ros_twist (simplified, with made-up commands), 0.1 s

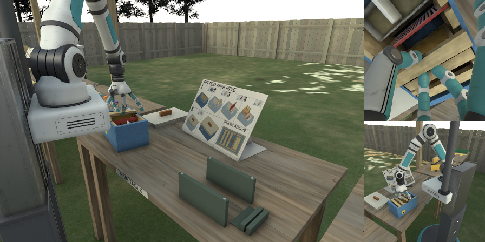R 296 346 149, -1 -3 -100, -7 100 -3, 22, tips 0 -19 147, 93 -31 143, 11 14 147, -12 15 147, -93 -31 143. Base. Camera 57 -781 529, 42 83 -37, 89 -46 -1

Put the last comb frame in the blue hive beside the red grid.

twist: {linear: {x: 0.000, y: -0.001, z: -0.004}, angular: {x: 0.00, y: 0.00, z: 0.00}}
gripper: {position: 0.007}
thumb: {thumb_x: 0.000, thumb_y: 0.000, thumb_z: 0.000}
index: {index_x: 0.000, index_y: 0.000, index_z: 0.000}
middle: {middle_x: 0.000, middle_y: 0.000, middle_z: 0.000}
ring: {ring_x: 0.000, ring_y: 0.000, ring_z: 0.000}
little: {little_x: 0.000, little_y: 0.000, little_z: 0.000}
cmd_vel: {linear: {x: 0.000, y: 0.000}, angular: {z: 0.00}}
